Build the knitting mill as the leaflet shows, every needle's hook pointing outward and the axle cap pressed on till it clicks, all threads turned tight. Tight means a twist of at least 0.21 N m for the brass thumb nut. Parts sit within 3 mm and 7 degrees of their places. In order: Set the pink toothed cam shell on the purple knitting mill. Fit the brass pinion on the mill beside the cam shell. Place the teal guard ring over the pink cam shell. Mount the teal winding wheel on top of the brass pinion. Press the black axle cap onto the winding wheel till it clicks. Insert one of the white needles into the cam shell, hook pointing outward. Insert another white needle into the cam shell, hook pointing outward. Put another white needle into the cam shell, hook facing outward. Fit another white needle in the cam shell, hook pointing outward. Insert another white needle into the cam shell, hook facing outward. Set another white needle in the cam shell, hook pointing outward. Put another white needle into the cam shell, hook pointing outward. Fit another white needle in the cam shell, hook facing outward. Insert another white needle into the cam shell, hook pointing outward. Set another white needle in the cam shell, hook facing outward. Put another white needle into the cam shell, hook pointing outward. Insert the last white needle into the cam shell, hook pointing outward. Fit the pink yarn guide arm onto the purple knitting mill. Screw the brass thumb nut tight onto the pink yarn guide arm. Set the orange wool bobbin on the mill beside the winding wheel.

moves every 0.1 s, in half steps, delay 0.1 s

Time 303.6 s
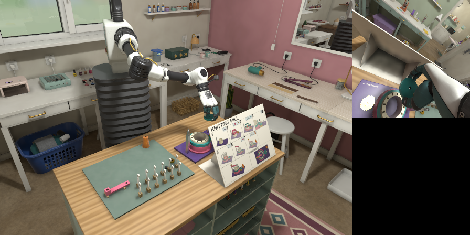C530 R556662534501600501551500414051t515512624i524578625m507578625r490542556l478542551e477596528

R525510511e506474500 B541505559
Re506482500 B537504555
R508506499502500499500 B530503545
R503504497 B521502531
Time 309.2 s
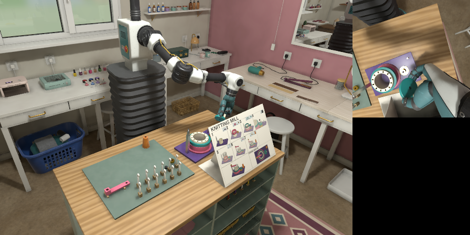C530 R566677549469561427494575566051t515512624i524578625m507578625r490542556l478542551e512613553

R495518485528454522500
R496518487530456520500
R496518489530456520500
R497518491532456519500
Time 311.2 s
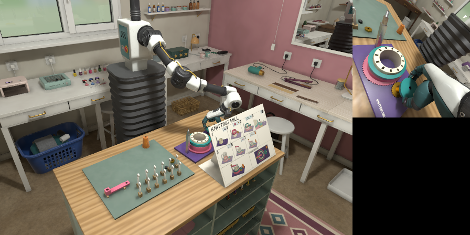C530 R556697550501600501404500530051t515512624i524578625m507578625r490542556l478542551e511621556

hold
hold
R509504495
R508504493
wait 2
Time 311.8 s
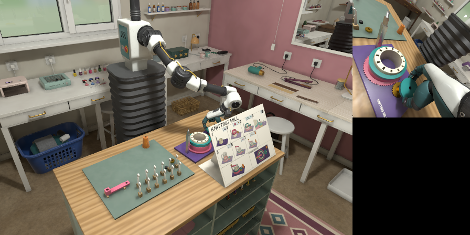C530 R556697549501600501404500530051t515512624i524578625m507578625r490542556l478542551e511621556

hold
hold
R509506497
hold
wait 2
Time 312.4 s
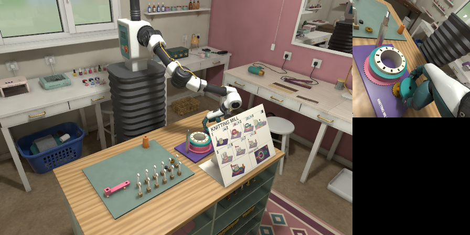C530 R556697549501600501404500530051t515512624i524578625m507578625r490542556l478542551e511621557

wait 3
R504504494500498500500
R503506491
R503508489
R501508489
R503506491
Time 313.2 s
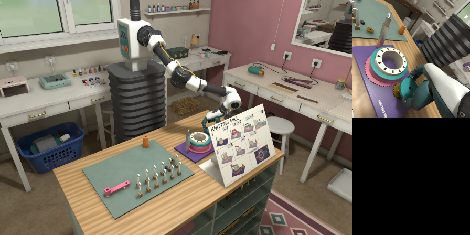C530 R555697548501600501404500529051t515512624i524578625m507578625r490542556l478542551e510620555

hold
hold
hold
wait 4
R508506497500504500500
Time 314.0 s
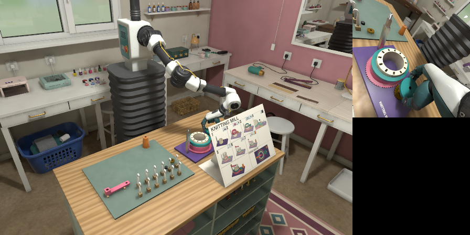C530 R554697548501600501404501529051t515512624i524578625m507578625r490542556l478542551e510620555

R508510497
R509512497
R509514497
R509514497
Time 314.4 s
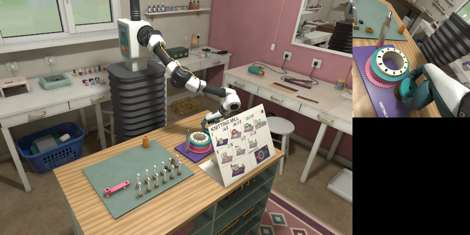C530 R554699548501600501405501530051t515512624i524578625m507578625r490542556l478542551e510622556

R508514497
R508514497
R509514497
R509514497
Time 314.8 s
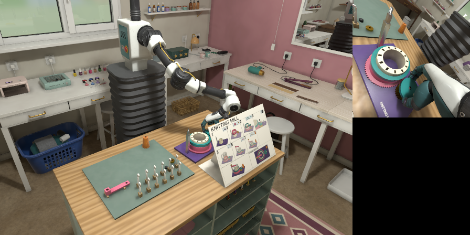C530 R554701548501600501405501530051t515512624i524578625m507578625r490542556l478542551e510623557

R508514497
R508514497
R509512497
R509514497
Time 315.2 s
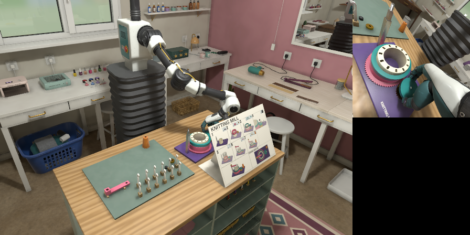C530 R554703548501600501405501530051t516512624i524578625m507578625r490542556l478542551e510625559

R507512496
hold
hold
R508506497
hold
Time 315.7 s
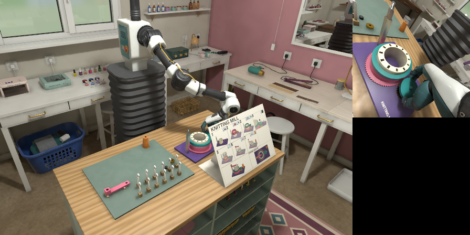C530 R555703548501600501405501530051t516512624i524578625m507578625r490542556l478542551e511626560

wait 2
Rt500520497i499491499m500491498
Rt500508500i499496500m500496500
Rt500499500i500501500m500501500
Rt500497500i500503500m500503500
Rt500496500i500505500m500505500
Rt500490500i500512500m500513500r500500503l501498502
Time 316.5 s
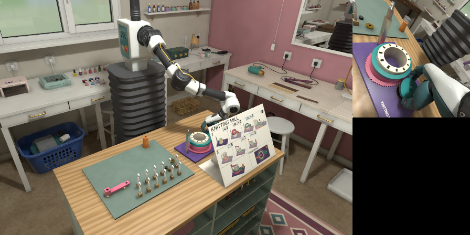C530 R554704548501600501405501530057t515509624i524580625m507580625r490542556l478542551e511626560

Rt500492500i500510500m500511500r500499504l500499503
Rt500496500m500507500r501497504l501498505
R509502495t500501500r500499505l500499504
R509488495r500499505
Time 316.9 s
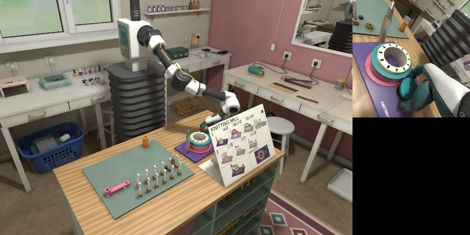C530 R554704548501600501405501530075t515501624i524591625m507592625r490540561l478540555e511626560

R509468497r500500504l500500502
R508454516
R504452545l501500502
R497466575r500500501
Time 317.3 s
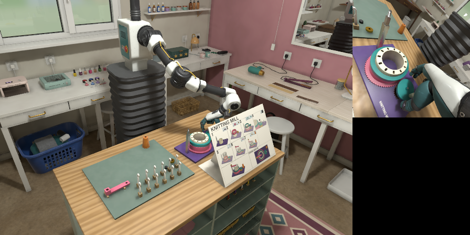C530 R555695550501600500405501530074t515502624i524591625m507592625r490540565l478540558e509615552

R496482594
R496496596503502501500l500499501
R499502591
R500504582
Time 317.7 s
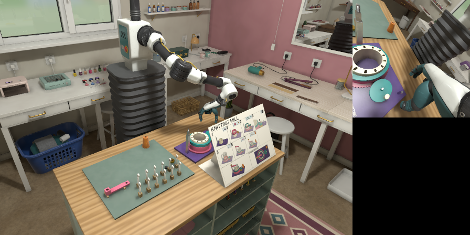C530 R552691567501600500405501530074t515502624i524591625m507592625r490540566l479539559e510609550

R502506569
R502506556502500499500
R504506543
R505506528
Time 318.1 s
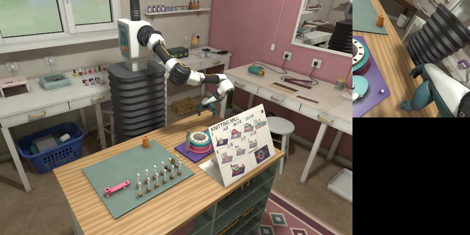C530 R551691583501600501405501531074t515502624i524591625m507592625r490540566l478539560e508616552

hold
R507504502
hold
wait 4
R504502501
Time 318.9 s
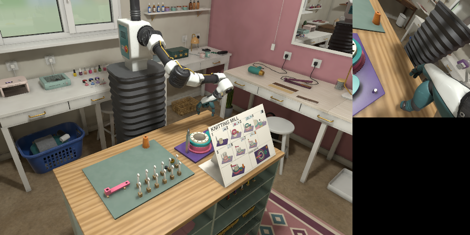C530 R551691586501600501405501531074t515502624i524591625m507592625r490540566l478539560e508619554

hold
R506504500
hold
B498500498
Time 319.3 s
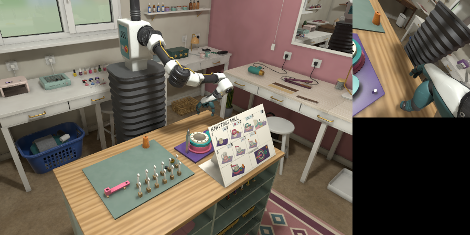C530 R550691586501600501405501531074t515502624i524591625m507592625r490540566l478539560e508618553

B490498491
B477495480
B465493470
R497502491 B457491463
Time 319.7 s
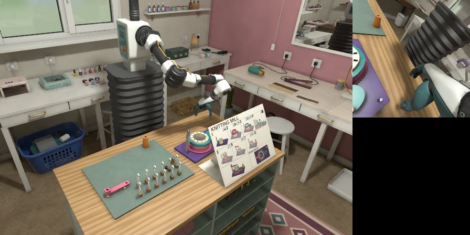C530 R541691575501600501407501536074t515502624i524591625m507592625r490540566l478539560e496617543

B452491459
B453491460
B458492464
B468494472
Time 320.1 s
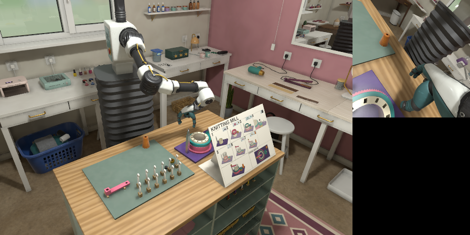C530 R516691551502600501411501546074t515502624i524591625m507592625r490540566l478539560e473618528

B481496483
B492498492
B493497493
R512506498 B486493487
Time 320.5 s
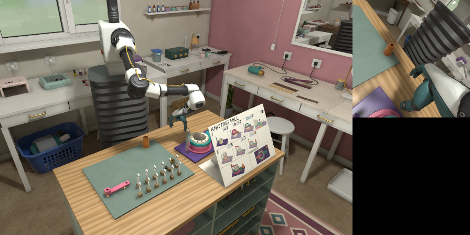C530 R506691543501600501414501550074t515502624i524591625m507592625r490540566l478539560e457620520

R503506491 B476490479
R495504485 B468487472
R492500488 B462484467
B460483466
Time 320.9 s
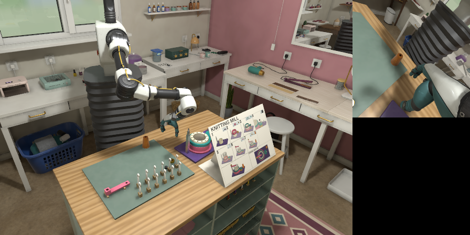C530 R491691528502600501417501556074t515502624i524591625m507592625r490540566l478539560e444618510

B461484466
B465486468
B471488474
B478491481
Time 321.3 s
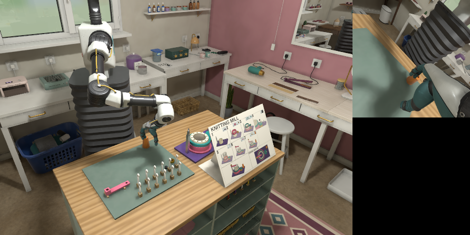C530 R464691508502600501424501565074t515502624i524591625m507592625r490540566l478539560e413619493

B489495489
R510506499
hold
R511506496
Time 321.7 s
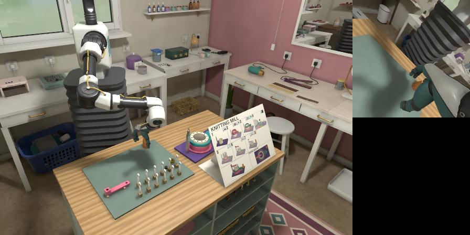C530 R460691505502600501425501566074t515502624i524591625m507592625r490540566l478539560e408620492

hold
hold
hold
R504502499
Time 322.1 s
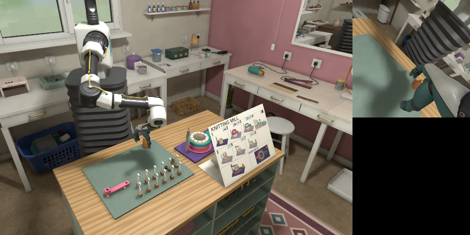C530 R460692504502600501425501566074t515502624i524591625m507592625r490540566l478539560e408619491

R506502500
hold
hold
R506504498
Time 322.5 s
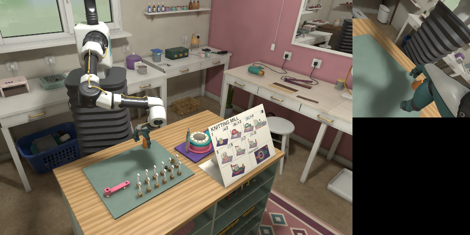C530 R460691505502600500425501566074t515502624i524591625m507592625r490540566l478539560e408619491

Rt500499500i499502500m499495499
Rt500495500i497507500m498481492
Rt500490499i494511499m498459474
Rt500488499i493511499m500460459
Rt500491499m504476460
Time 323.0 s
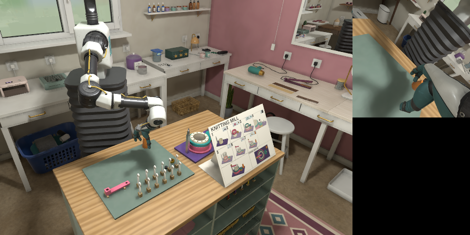C530 R460691505502600501425501566071t515497624i521599625m502568615r490540566l478539560e408619491

Rt500495499i497503499m502492477
Rm500498493
Rm500500497
hold
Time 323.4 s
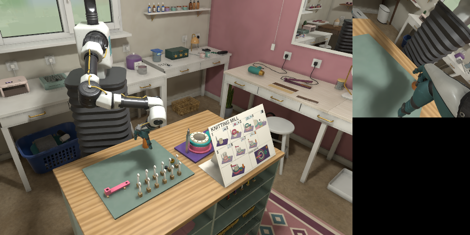C530 R460691505502600501425501566072t515488623i515606624m506544575r490540566l478539560e408619491

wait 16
R508504497500502500500t500501501i500498501
R514504504500512500500t500512502i500482502
R522504509499526503500
R532504515499542503500t500513501
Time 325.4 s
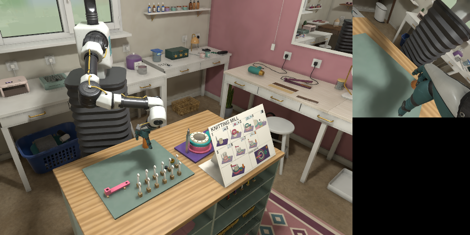C530 R461691506502600500429501571061t515493624i515594626m506544574r490540566l478539560e408619491

R540506518499552503500i500491500
R540506520499556503500i500489500
R540506518499558503500t500504499i500489500
R539506515499556503500t500509499i500489499
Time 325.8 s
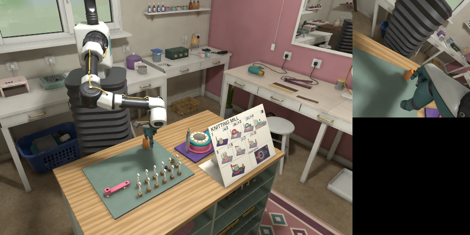C530 R469692511498600499467501594041t515504625i515578626m506544574r490540566l478539560e409619491

R539506515501556502500t500510500i500494500
R539506515501558502500t500510500i500495500
R535506511501558502500t500510500i500498500
R535506509501558502500t500502500
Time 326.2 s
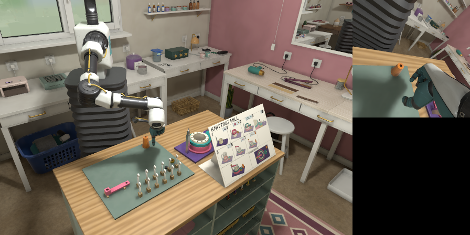C530 R475692514496600500504501600027t515515625i515571626m506544574r490540566l478539560e408617490

R535508509501558502500t500504499i500493499m500500499r500500499l500500499
R532508508501558502500t500504500i500499500m500499500r500501500l501500500
R532508506501558502500t500507499i500495499m500500499
R531508504503558501500t501514497i502489497m500500497r500500497l501501498
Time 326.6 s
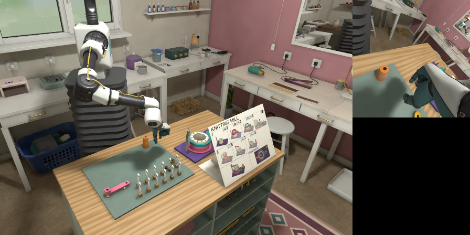C530 R480693516494600502546501589019t515521624i515568625m506543574r490540566l479539559e406610487

R530508503503556501500t500501500i500503500m500500501r500499500l500501500
R527508499501550502500m500500502r500500501l500500501
R523510499500544500500r500500502
R521510499502542499500
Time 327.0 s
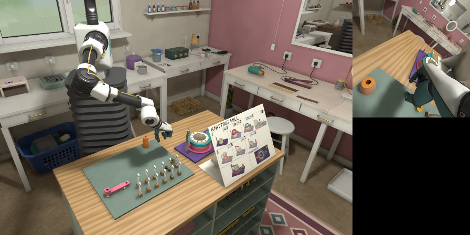C530 R485693517494600505577501564016t515525624i516569625m506543574r490540566l479539560e406603485

R521508499503540501500
R522510497503540501500
R522510495502542499500
R521510493502550499500
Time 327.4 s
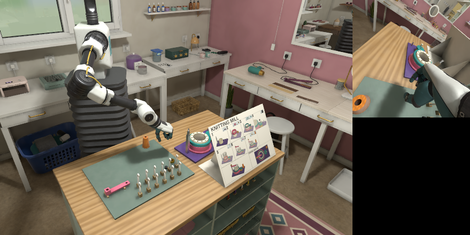C530 R487694517496600509592501538018t515523624i515570625m506543574r490540566l479539560e403604486

R521512493503556501500
R523510492504558501500
R520508491504560499500
R518508490502558499500
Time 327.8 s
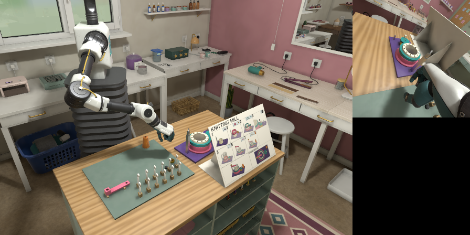C530 R490694516500599512600501499018t515523624i515570625m506543574r490540566l479539560e395619490

R515510489502558499500
R512508485502558499500
R511508484501558497500
R509508482501560497500
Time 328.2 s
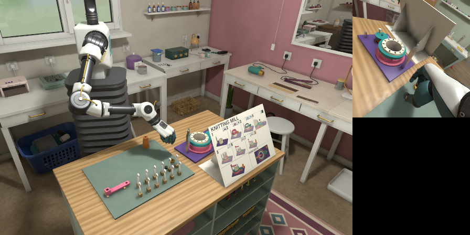C530 R493696514506599513590500456018t515523624i515570625m506543574r490540566l479539560e391634500

R507508483502558499500
R506508481502558499500
R506508479501558497500
R503508478501558497500
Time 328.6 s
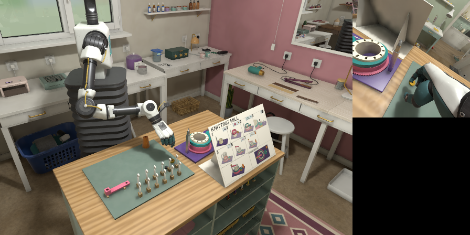C530 R494697510513599511563500422018t515523624i515570625m506543574r490540566l479539560e392647512

R503508476501558497500
R502508474499558498500
R502508474499558498500
R499508473501558497500
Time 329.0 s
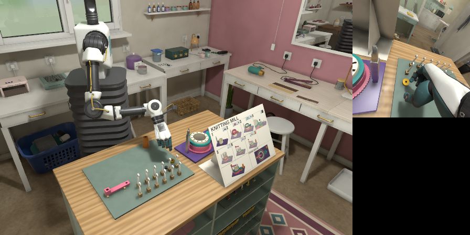C530 R494698505519598504524500403019t515523624i515570625m506543574r490540566l479539560e398654522

R499508471499558498500
R498508469499558498500
R498510469499558498500
R495510466499558498500
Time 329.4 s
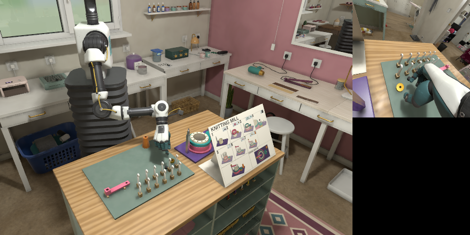C530 R493699498522598496480500402019t515523624i515570625m506543574r490540566l479539560e407657528

R494510464497558499500
R494510464497556499500
R494512464497554499500
R495512466497548499500
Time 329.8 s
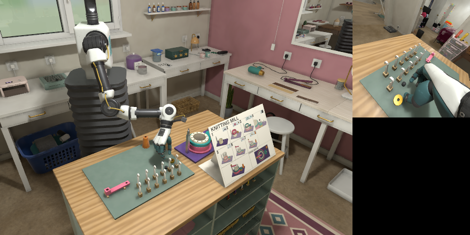C530 R491701491519597486441500419019t515523624i515570625m506543574r490540566l479539560e418656530

R496512470499542498500
R496512474499536498500
R497516480500526500500
R500522487498516501500
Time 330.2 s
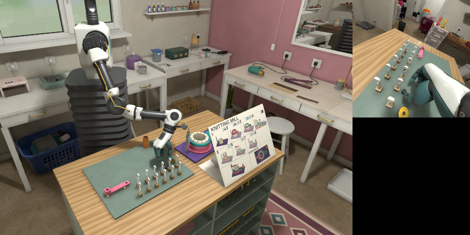C530 R489703484515597479419500441019t515523624i515570625m506543574r490540566l479539560e426653530

R503522495
R503514497
hold
hold
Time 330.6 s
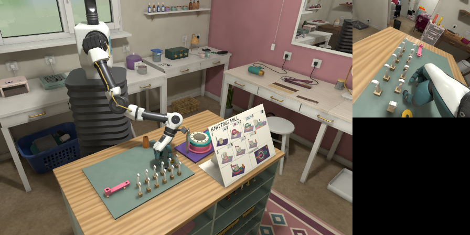C530 R489706483514596478417500445019t515523624i515570625m506543574r490540566l479539560e429652532

hold
R504504499
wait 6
R509518503503500501500
R517532507
R514536504
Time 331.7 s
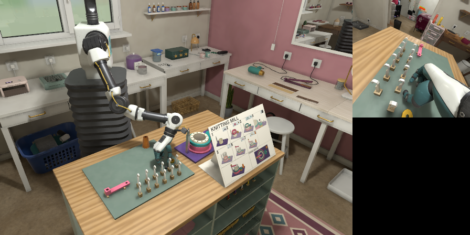C530 R489707484514597479417500444019t515523624i515570625m506543574r490540566l479539560e430652532

R506532500500498500500
R503518497
R503508497
hold
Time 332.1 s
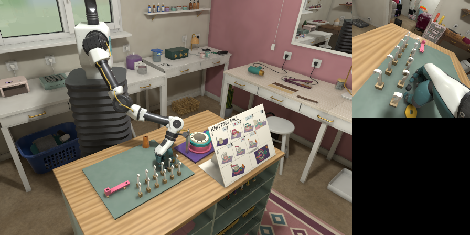C530 R491713485514597479417500444019t515523624i515570625m506543574r490540566l479539560e433652535

R504504499
Rt500505500i500497500
hold
Rt500505500i500497500
